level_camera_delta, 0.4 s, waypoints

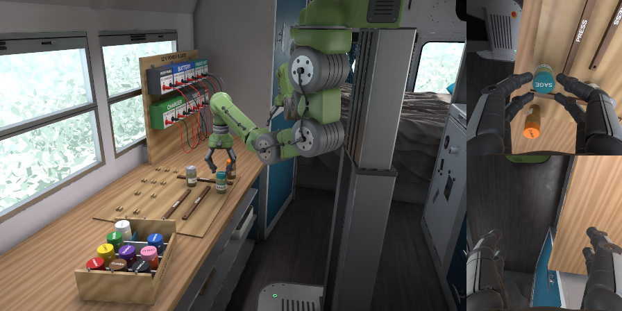R 252 465 1635, 0 100 0, -99 0 12, 126, tips 18 -74 147, 18 74 147, -18 74 147, -18 -74 147. L -45 523 1190, -1 100 -1, -100 -1 8, 35, tips 18 26 146, 18 -25 147, -18 -25 147, -18 26 147. Base. Camera 634, 0 37 93, 100 0 0

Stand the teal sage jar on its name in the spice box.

R500500500r500500500 L501503502501500500499t500499500i500501500m500500500r500500500
